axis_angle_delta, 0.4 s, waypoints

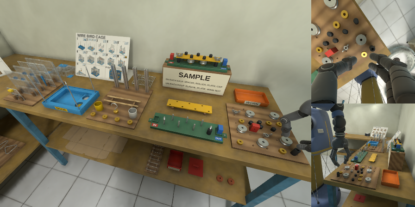R 607 -357 90, 0 2 -100, -60 -80 -1, 33, tips 0 -28 177, 15 27 178, -15 27 178. Camera 133 23 543, 70 27 -67, 36 -93 -1

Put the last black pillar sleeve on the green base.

position: 0.1 -3.7 -2.7; rotation: -0.05 -0.02 1.00 7.0; gripper: 3.3; thumb: 0.0 0.0 0.0; index: 0.0 0.0 0.0; middle: 0.0 -0.1 0.0
